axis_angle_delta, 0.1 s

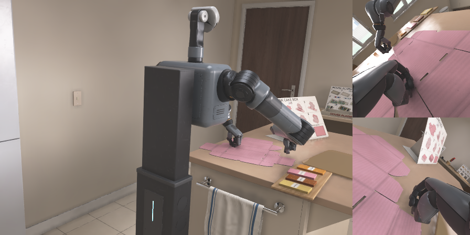R 656 -203 15, 1 1 -100, 98 18 1, 0, tips 14 51 100, 24 42 101, 6 44 68, -13 41 61. L 582 85 -2, 0 0 -100, -6 100 0, 0, tips 14 -49 103, 24 -44 105, 6 -44 67, -13 -41 60. Base. Camera -1009 -811 557, 74 63 -22, 65 -75 5

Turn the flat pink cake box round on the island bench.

right position: 0.1 0.0 -0.1; thumb: 0.1 -1.2 0.6; index: 0.1 1.2 0.8; middle: 0.0 0.0 -0.2; ring: 0.0 0.0 -0.2
left position: -0.1 0.0 -0.4; rotation: 0.82 0.57 -0.03 0.2; thumb: 0.3 0.7 0.4; index: 0.1 -0.7 0.5; middle: 0.0 0.0 0.6; ring: 0.0 0.1 0.5
base: 0.0 0.0 0.0
